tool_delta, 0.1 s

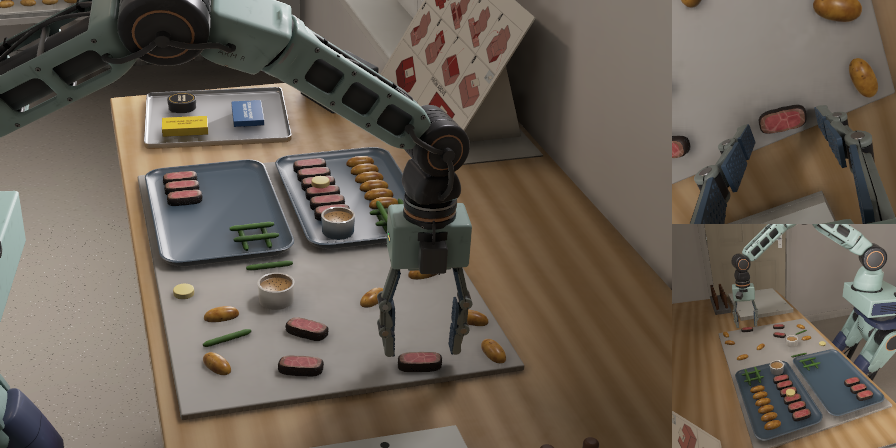R 114 838 1176, 0 100 0, 100 0 7, 72. Base. Camera 894, 0 50 87, 100 0 0

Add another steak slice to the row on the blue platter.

R501499509500500500500 B500500500
